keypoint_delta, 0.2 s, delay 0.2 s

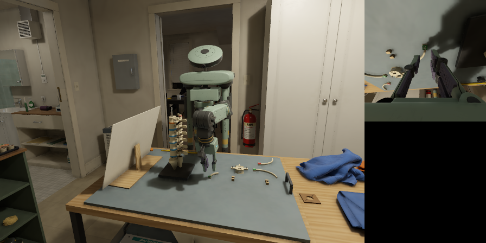R 107 428 863, 13 95 27, -89 0 45, 26. Base. Camera 1355, -1 24 97, 100 4 0

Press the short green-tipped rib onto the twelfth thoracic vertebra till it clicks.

R502516499497501501495501497 B500500500
